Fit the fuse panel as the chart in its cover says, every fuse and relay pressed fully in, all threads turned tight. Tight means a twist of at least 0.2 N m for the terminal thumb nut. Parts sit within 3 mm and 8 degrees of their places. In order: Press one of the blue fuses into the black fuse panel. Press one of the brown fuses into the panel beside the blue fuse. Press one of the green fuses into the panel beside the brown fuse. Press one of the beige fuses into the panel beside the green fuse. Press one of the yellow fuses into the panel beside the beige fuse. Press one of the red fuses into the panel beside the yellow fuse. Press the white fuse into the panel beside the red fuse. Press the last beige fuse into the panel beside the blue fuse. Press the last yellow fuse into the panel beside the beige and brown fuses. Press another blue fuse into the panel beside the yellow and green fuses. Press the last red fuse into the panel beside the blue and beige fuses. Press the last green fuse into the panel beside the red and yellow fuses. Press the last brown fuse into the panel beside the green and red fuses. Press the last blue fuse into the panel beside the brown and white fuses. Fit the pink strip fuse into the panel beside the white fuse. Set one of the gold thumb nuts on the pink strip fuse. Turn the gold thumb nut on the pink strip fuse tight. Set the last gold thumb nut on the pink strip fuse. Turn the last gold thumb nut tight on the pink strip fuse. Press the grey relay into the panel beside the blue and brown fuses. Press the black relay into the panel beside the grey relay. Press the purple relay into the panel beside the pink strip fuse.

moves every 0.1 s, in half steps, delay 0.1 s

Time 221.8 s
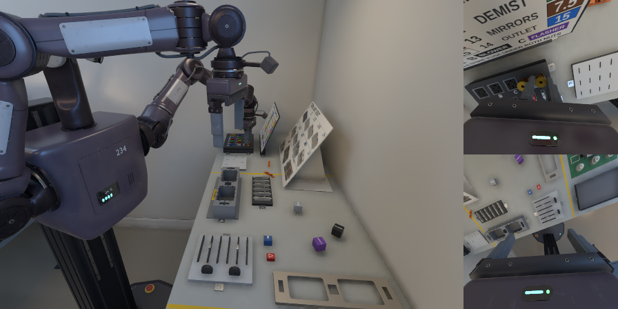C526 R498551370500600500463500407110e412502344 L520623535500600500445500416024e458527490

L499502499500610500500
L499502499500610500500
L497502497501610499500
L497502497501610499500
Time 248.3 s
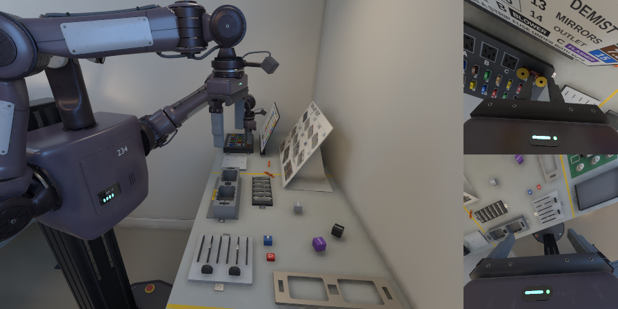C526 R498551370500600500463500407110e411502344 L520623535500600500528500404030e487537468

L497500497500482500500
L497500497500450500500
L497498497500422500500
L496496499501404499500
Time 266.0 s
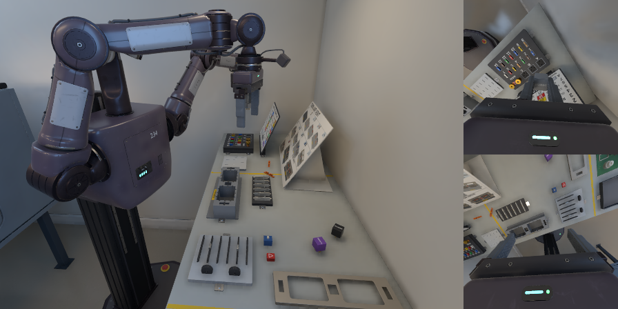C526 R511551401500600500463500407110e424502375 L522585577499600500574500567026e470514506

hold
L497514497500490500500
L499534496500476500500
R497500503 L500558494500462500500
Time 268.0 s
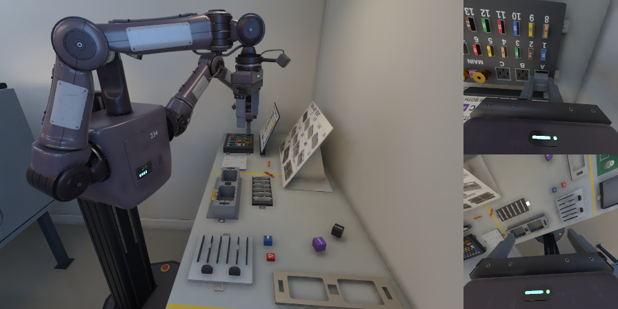C526 R511551401500600500463500407110e424502375 L524624576500600500509500600026e477523512

hold
hold
hold
L497500500
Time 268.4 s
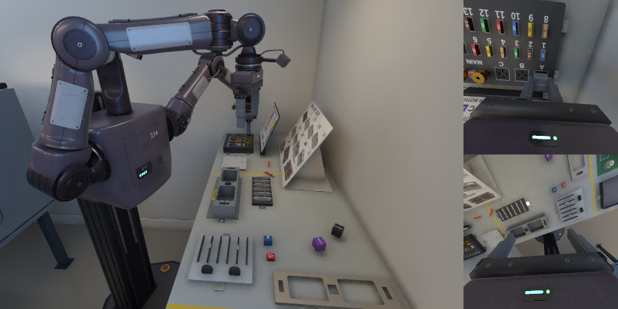C526 R511551401500600500463500407110e424502375 L524624576500600500510500600026e477523512

L499502499
L499502499
L499502499
hold
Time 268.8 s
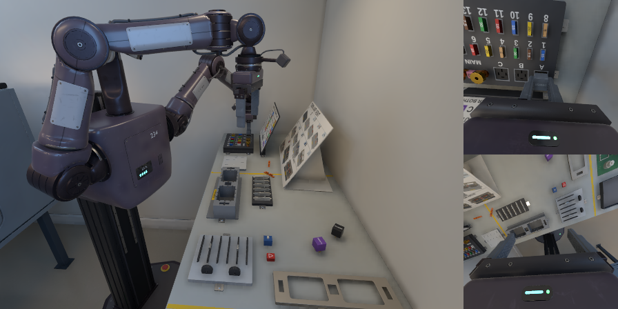C526 R511551401500600500463500407110e424502375 L524625576500600500510500600026e477523512

L501500499
L500498500
L499498501
L497498503
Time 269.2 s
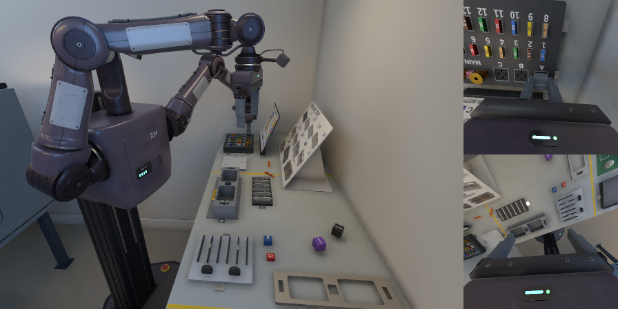C526 R511551401500600500463500407110e424502375 L524625576500600500510500600026e477524512

L494498503
L493500499
L494500497
R496498499 L497498494
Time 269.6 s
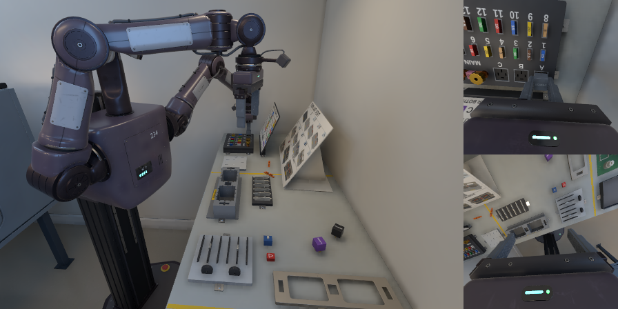C526 R511551401500600500463500407110e424502375 L524625576501600500510500600026e477524512

L500498494
L500498497
L501500499
L500508500
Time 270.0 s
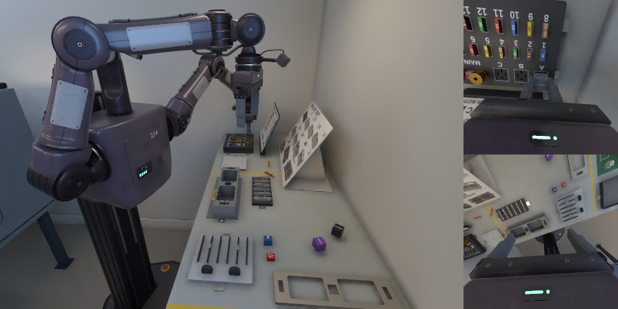C526 R511551401500600500463500407110e424502375 L524625576500600500509500600026e477524512

L497514500
L497514500
hold
hold
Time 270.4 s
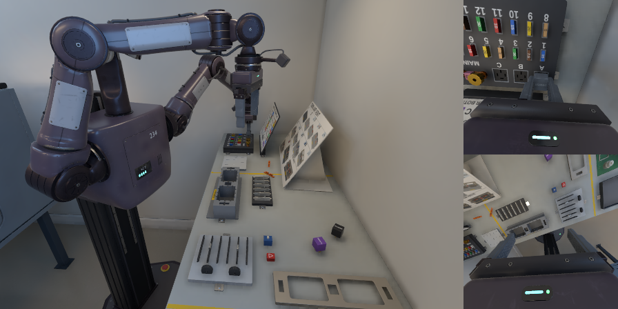C526 R510551400500600500463500407110e424502375 L524626576500600501510499600026e478524513

L497520500
L497528500
L497536500
L497542500
L497538500
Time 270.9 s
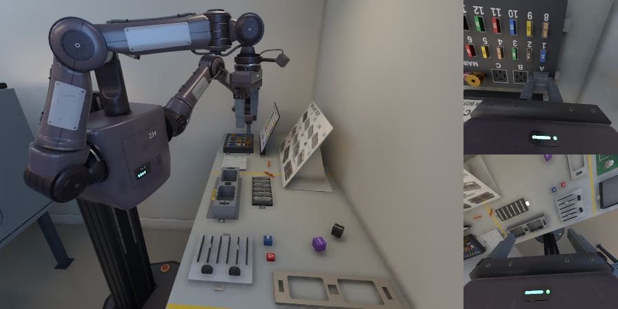C526 R510551400500600500463500407110e425502375 L524627576500600501510499600026e478526513

hold
hold
L497518500
L497502500500500500510
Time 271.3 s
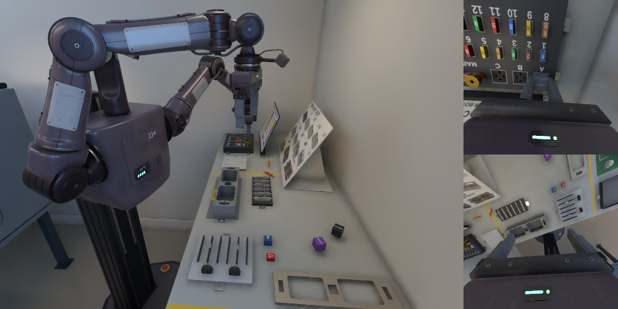C526 R510551400500600500463500407110e425502375 L524627576500600501510499600026e478526514

L499500499500500500507
L499498499
hold
hold
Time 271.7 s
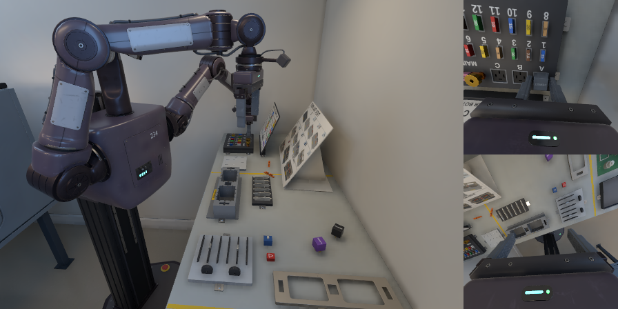C526 R511551401500600500463500407110e425502375 L524628576500600500510500600036e478525513

L496496499
hold
hold
hold
hold
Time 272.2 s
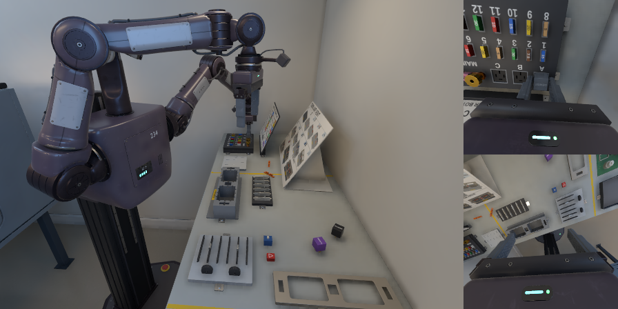C526 R511551401500600500463500407110e424502375 L524627576500600501510499600033e478525513

hold
L496482499
L496462496
L496446479501490499500
L493440459500478500503
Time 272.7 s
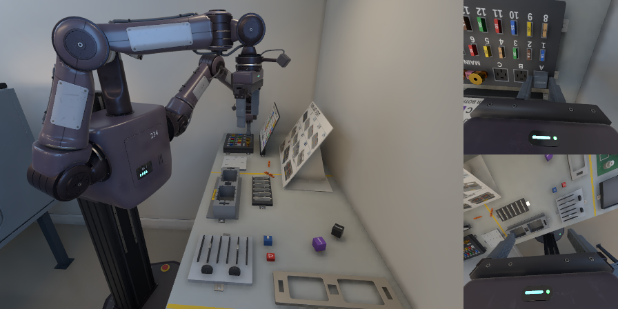C526 R511551401500600500463500407110e424502375 L524624576500600501510499600033e477523512

L493452448500472500500
L493472445500470500500
L493482445500470500504e459476498
L493480434499464499500e429482525
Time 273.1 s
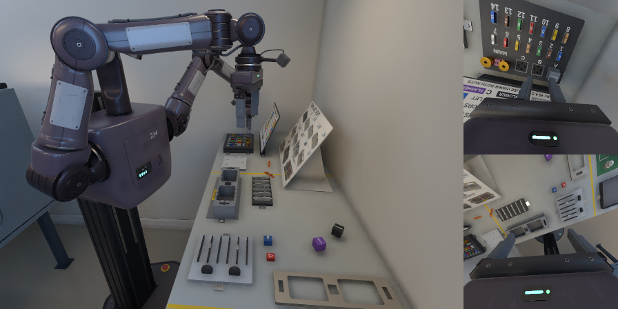C526 R510551400500600500463500407110e424502375 L523614565500600501490499600033e472514504

L489472415497454500500e421488534
L485468408499448501500e431496529
L486466404501448501503e442502527
L488470405501448501500e452512531
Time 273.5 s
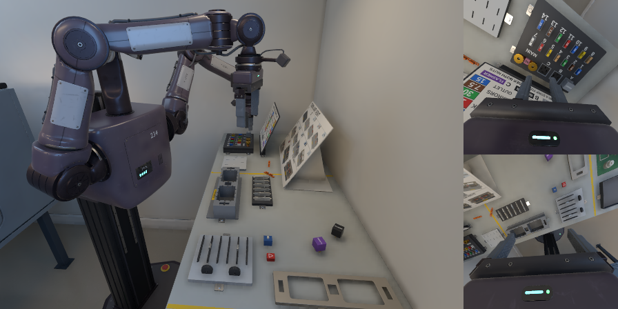C526 R510551401500600500463500407110e424502375 L521608546501600500454500589040e451510511

L489472412499450501500e463524539
L490478428499460501500e477528539
L492484449499470501500e491526531
L493490470499482501500e500518520
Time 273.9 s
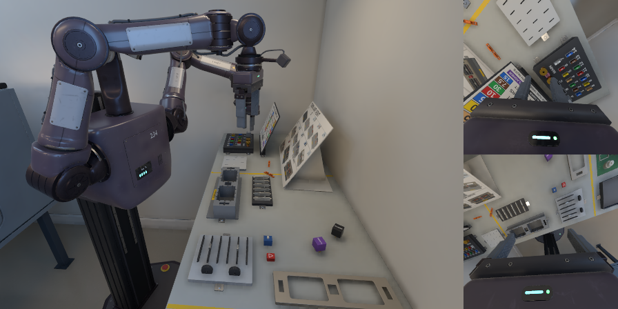C526 R511551401500600500463500407110e425502375 L519602528500600501428500569040e444515518

hold
hold
L499500499500500500500
hold
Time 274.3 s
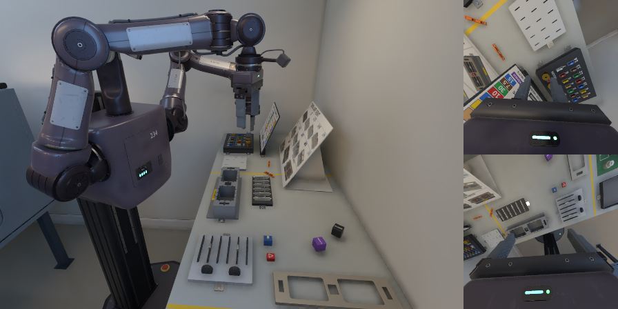C526 R511551401500600500463500407110e424502375 L519602526500600500424500565040e444516519

B500499499
L496498499 B503495492
B508488480
B513480466
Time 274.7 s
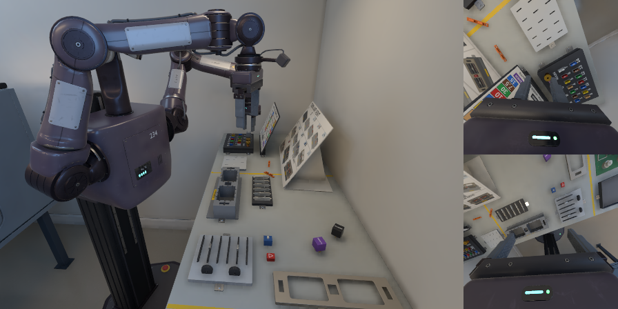C526 R510551398500600499461499408110e424502374 L521602523500600500425500566040e445516518

B517472454
B521466444
B523461436
B525457430
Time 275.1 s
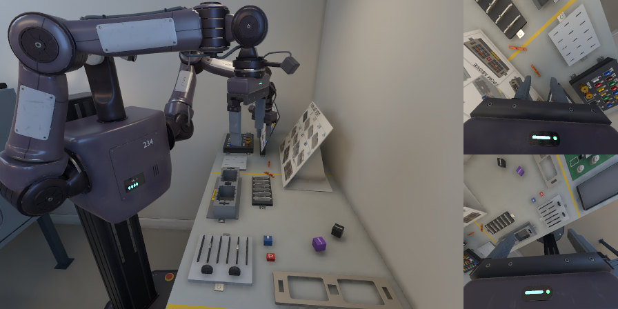C526 R508551366500600500448500415110e419502358 L537602488500600500436500577040e459516499

B525455427
B525455426
B525457428
B524459432
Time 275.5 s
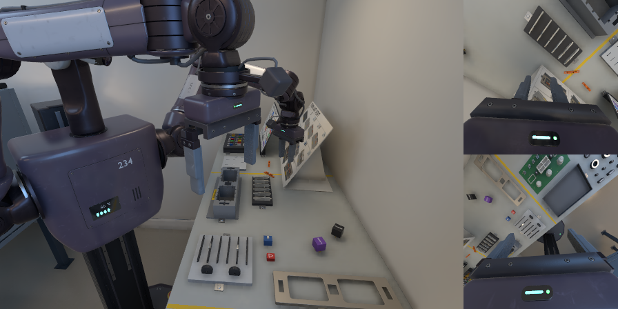C526 R495551321500600500430500428110e407502333 L550602434500600501455500589040e476516462

B521463439
B518469449
B515476460
B510483472
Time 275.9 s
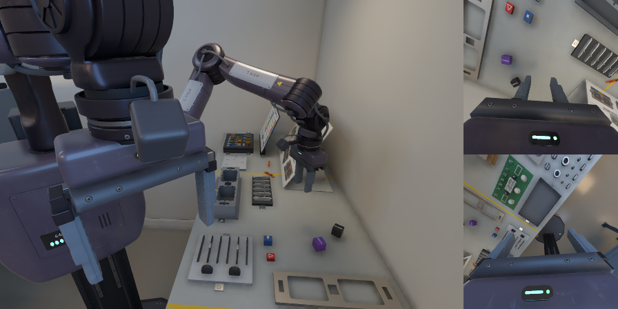C526 R477551289500600500419500442110e392502315 L552602390500600501471499596040e484516429

B505491485
hold
hold
hold
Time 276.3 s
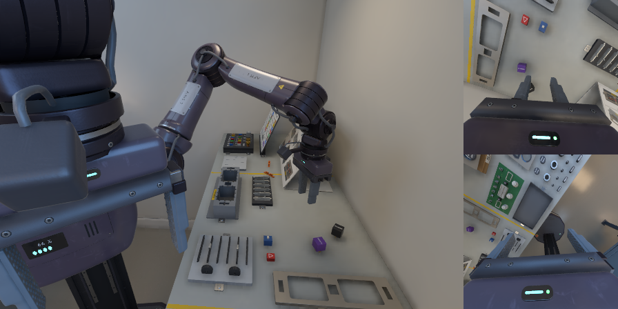C526 R473551283500600500417500445110e387502311 L551602381500600500475500597040e485516418

hold
hold
hold
hold
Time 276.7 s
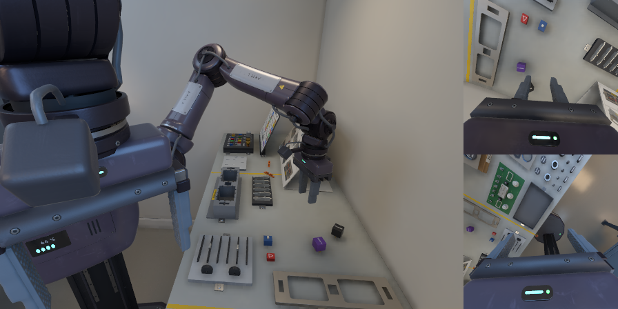C526 R473551283500600500417500445110e387502311 L551602381500600500475500597040e486516419

hold
hold
hold
L506504500500494500500
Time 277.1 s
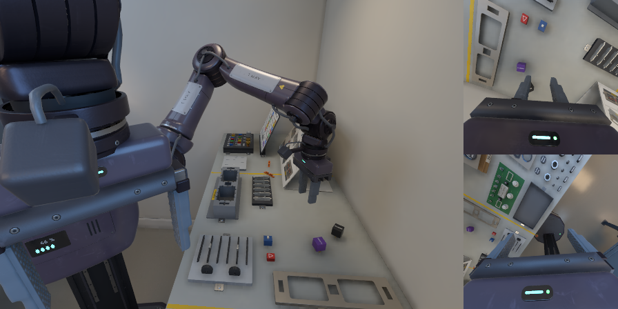C526 R473551283500600500417500445110e387502311 L551602381500600500475500597040e486516419

L517510497500486500500
L531520497500478500500
L545526497500472500500
L551532497500468500500
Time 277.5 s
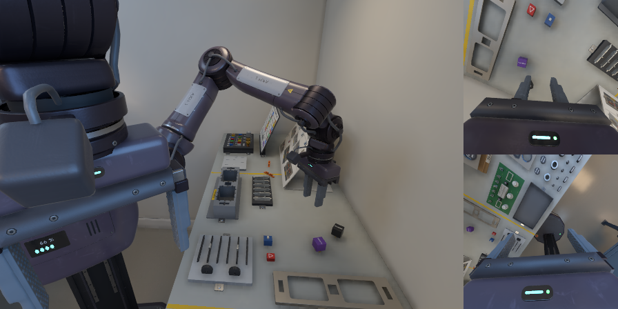C526 R473551283500600500417500445110e387502311 L557605381500600500463500593040e490518417

L552532496499464499500
L551532495500464497500
L551532495501466499500
L550532496500466500500
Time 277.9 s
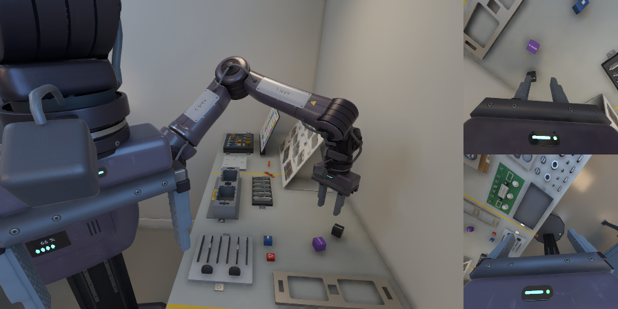C526 R473551283500600500417500445110e387502311 L571614379500600501437499578040e503526411

L545534497499470499500
L527536499499482499500
L508534500500492497500
L500520500
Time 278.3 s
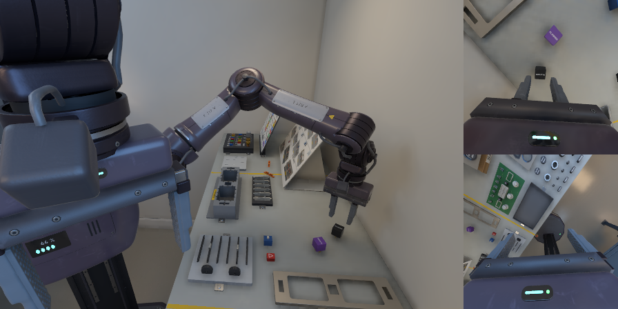C526 R473551283500600500417500445110e387502311 L578622379500600500426500567040e509532408

hold
hold
hold
hold
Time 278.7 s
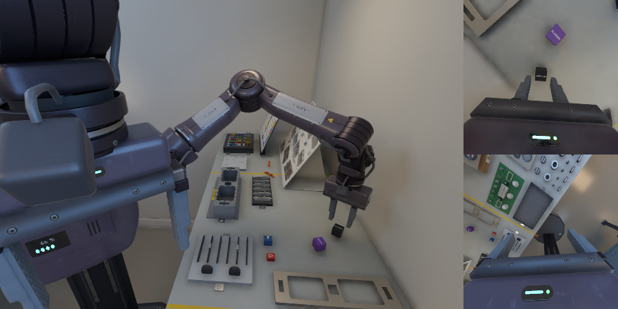C526 R473551283500600500417500445110e387502311 L578623379501600500426500567040e510532409

hold
L496516501499500501500
L494534500500502503500
L494540500
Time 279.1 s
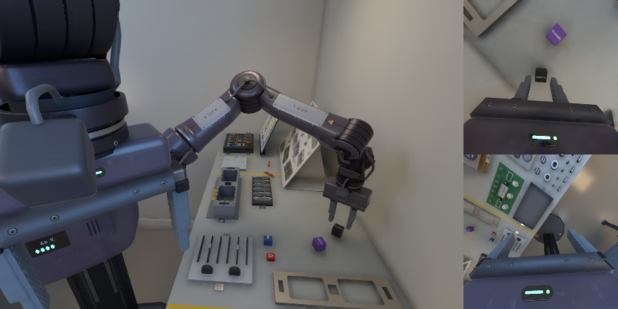C526 R473551283500600500417500445110e387502311 L577626379500600500426500567040e510533409

L497536500
L496522501
hold
hold
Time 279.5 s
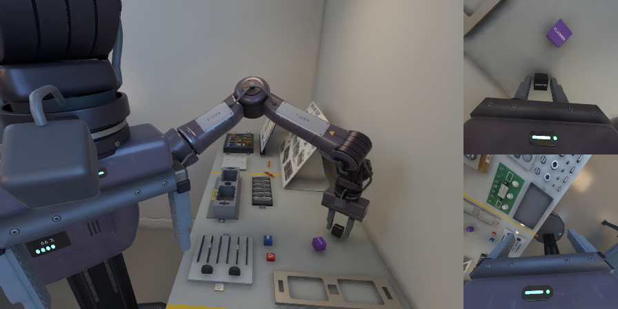C526 R473551283500600500417500445110e387502311 L577632379499600500426499568040e512537409

hold
L499496501499500499460
L499498501
hold
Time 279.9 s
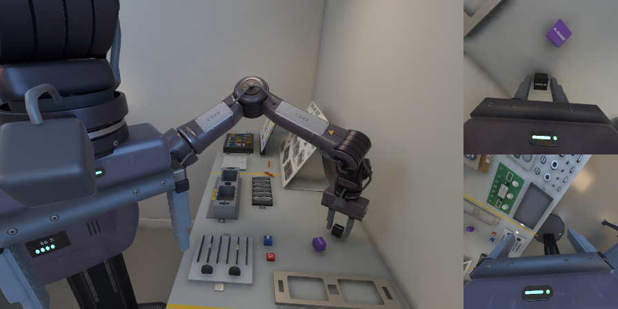C526 R473551283500600500417500445110e387502311 L577632379500600499426500568040e512537410

hold
hold
hold
hold
hold
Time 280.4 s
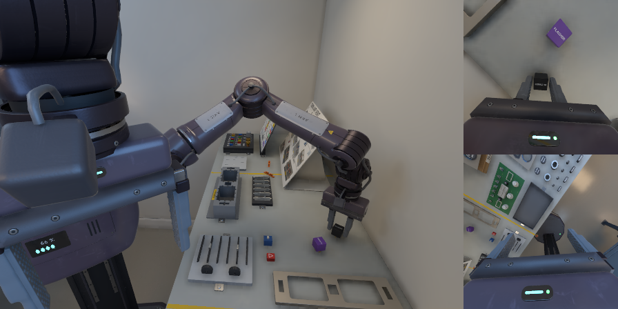C526 R473551283500600500417500445110e387502311 L577632379500600500426500568028e512537410

L496494501
L496478501
L497456500
L494428500
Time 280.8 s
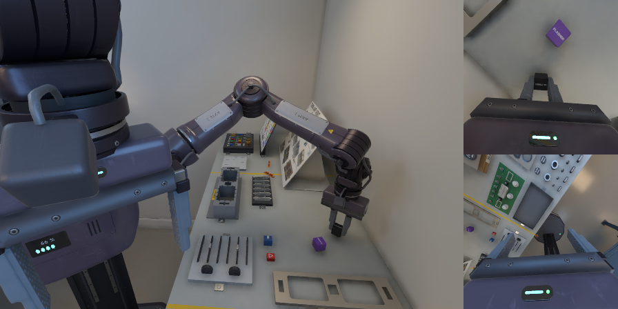C526 R473551283500600500417500445110e387502311 L577629379500600500426500568026e511534409

L486410500
L458414505
L426434508501500501500
L408464512
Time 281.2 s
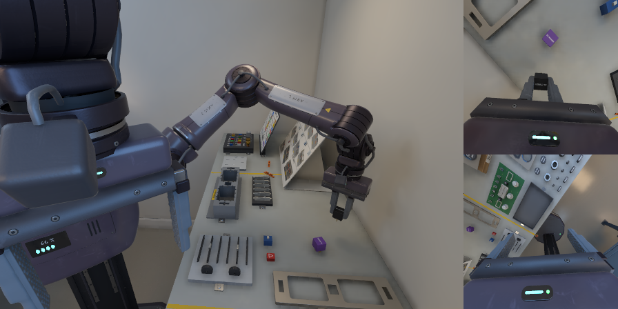C526 R473551283500600500417500445110e387502311 L574614379500600499426500568026e505528411

L404488514e445488552
L421500511
L443500505
L470500501
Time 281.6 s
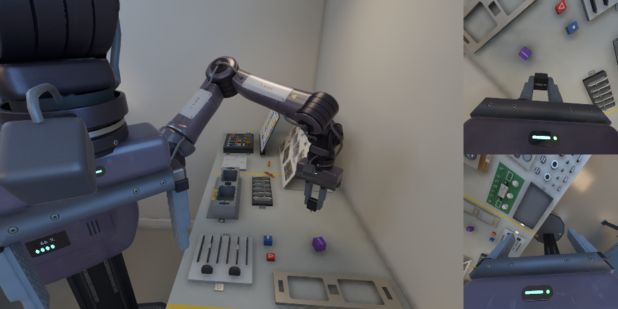C526 R473551283500600500417500445110e387502311 L555609381500600500426500568026e493524422

hold
L496500501
L496498501
hold
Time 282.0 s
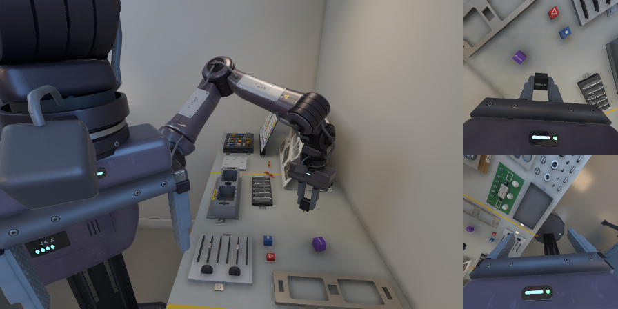C526 R473551283499600500417500445110e388502311 L552610382499600500426499568026e491524423

B498503507
B494509519
B488516533
B484522545
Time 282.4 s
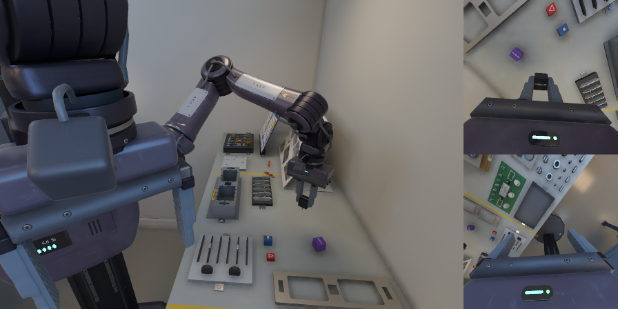C526 R475551285500600501418500443110e389502312 L551609386499600501425499566026e490524428

B480527556
B477530564
B475532569
B474533573
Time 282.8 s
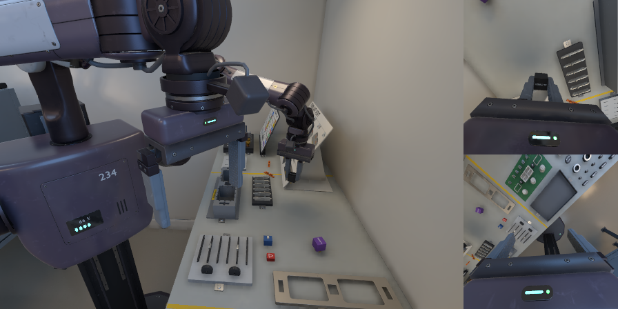C526 R492551314499600500428500430110e402502325 L550610426499600500415499553026e482524456

B473534574
B474533572
B476531567
B479528560
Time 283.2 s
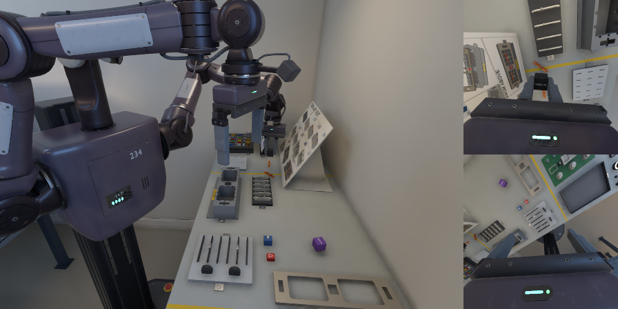C526 R506551360500600500448500415110e418502350 L535610482499600500405499530026e460524498

B482524551
B486518540
B490512528
B495506514
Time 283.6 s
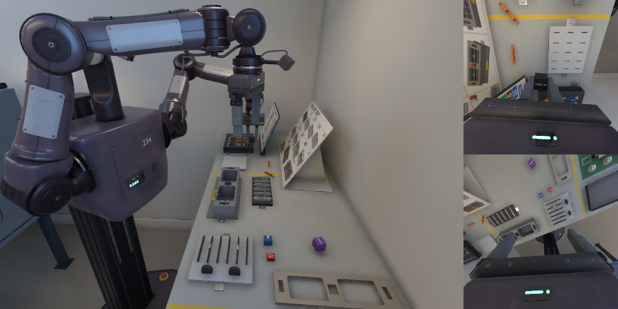C526 R509551387500600499461499408110e422502363 L520610513499600499401499516026e445524515

hold
hold
hold
hold
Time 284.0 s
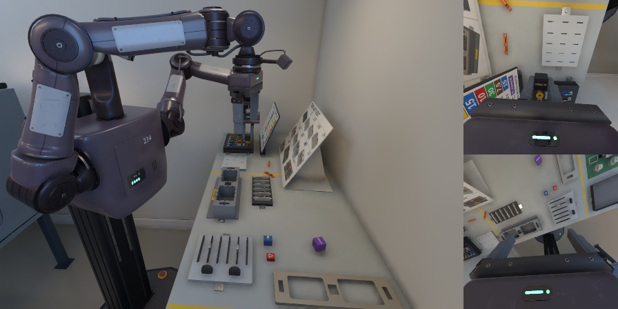C526 R509551388500600500462500407110e423502364 L519609515499600500401499515026e445524515

hold
hold
hold
hold
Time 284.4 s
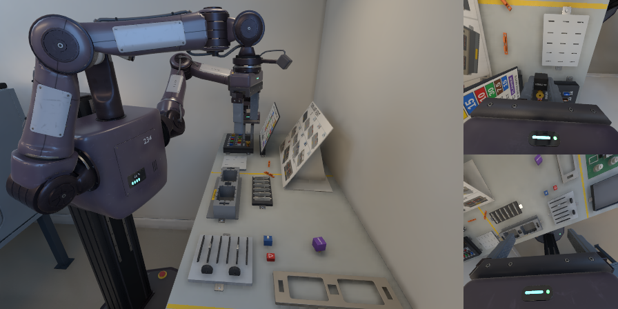C526 R509551389500600500462500407110e423502364 L518610515499600500401499514026e445524515

R497500497 L500498514500514500500
L500498534500532500500
L501498558500550500500
L504498578501566499500
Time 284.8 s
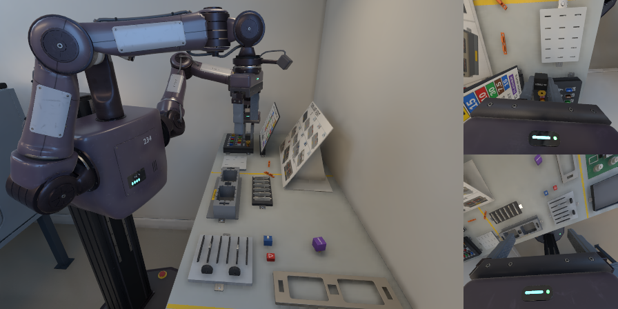C526 R509551389500600500462500407110e423502364 L519610519499600499403499526026e445523515

L505498588501576499500
L504498589501582499500
L505496591501584499500
L505496591501582499500
